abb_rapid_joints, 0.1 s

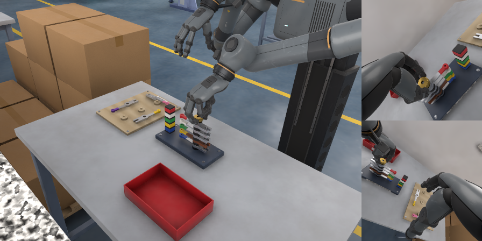R joints 16 26 -15 144 17 -115 36, 456 -191 254, 0 0 -100, 100 0 0, 96, tips 17 -13 122, 29 106 123, 6 107 125, -18 107 121. L joints 85 46 -99 106 45 -57 91, 602 4 133, 0 0 -100, -99 14 0, 21, tips 16 -29 123, 25 -68 124, 6 -65 124, -13 -42 57. Torso joints 693. Base. Camera 1122 574 619, -52 -66 -55, -79 61 2
T_ROB_R: MoveAbsJ [16.0,26.1,-14.7,143.9,17.2,-115.0,35.6], vmax, fine, tool0;
T_ROB_R: g_MoveTo 96.0;
T_ROB_R: Set_thumb [16.8,-12.7,121.9];
T_ROB_R: Set_index [29.1,106.0,123.5];
T_ROB_R: Set_middle [5.6,107.0,124.6];
T_ROB_R: Set_ring [-18.0,106.8,121.1];
T_ROB_L: MoveAbsJ [85.4,45.9,-98.8,106.3,44.6,-57.2,91.1], vmax, fine, tool0;
T_ROB_L: g_MoveTo 21.3;
T_ROB_L: Set_thumb [15.9,-28.7,123.0];
T_ROB_L: Set_index [25.5,-68.4,124.4];
T_ROB_L: Set_middle [5.6,-64.6,123.7];
T_ROB_L: Set_ring [-13.5,-41.9,57.3];
Set_torso [692.5];
Set_base [0.0,0.0,0.0];

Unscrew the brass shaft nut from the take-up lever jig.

T_ROB_R: MoveAbsJ [16.2,26.0,-14.5,143.7,17.2,-115.2,35.4], vmax, fine, tool0;
T_ROB_L: MoveAbsJ [85.7,37.0,-96.1,101.1,49.6,-78.0,113.6], vmax, fine, tool0;
T_ROB_L: g_MoveTo 6.6;
T_ROB_L: Set_thumb [18.7,-42.6,119.0];
T_ROB_L: Set_index [24.6,-60.7,122.4];
T_ROB_L: Set_middle [5.6,-60.2,121.6];
T_ROB_L: Set_ring [-13.3,-41.9,57.3];
Set_torso [691.1];
Set_base [0.1,0.0,0.0];
